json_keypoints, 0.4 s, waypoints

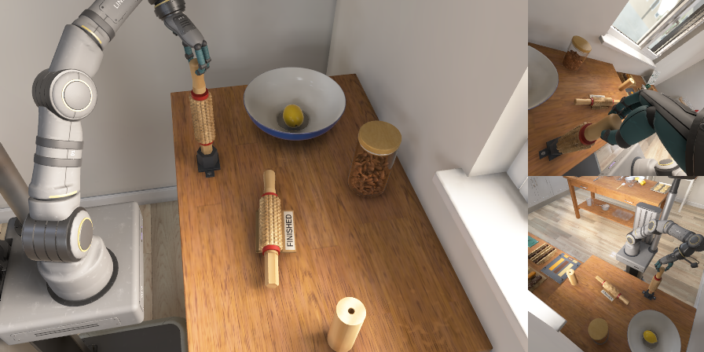R 360 310 321, 0 0 -100, 51 -86 0, 21, tips 13 21 104, 20 55 105, 5 55 105. Base. Camera 352 -532 924, 12 64 -76, 98 -18 1
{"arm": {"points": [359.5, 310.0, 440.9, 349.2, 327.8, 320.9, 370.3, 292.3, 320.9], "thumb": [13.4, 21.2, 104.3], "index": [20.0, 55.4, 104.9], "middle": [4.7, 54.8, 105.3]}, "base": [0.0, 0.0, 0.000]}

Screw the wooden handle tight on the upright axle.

{"arm": {"points": [359.2, 308.7, 441.9, 338.0, 315.2, 321.9, 380.7, 302.1, 321.9], "thumb": [13.5, 19.2, 104.3], "index": [20.7, 57.3, 105.0], "middle": [4.6, 57.5, 105.5]}, "base": [-0.1, 0.1, 0.000]}
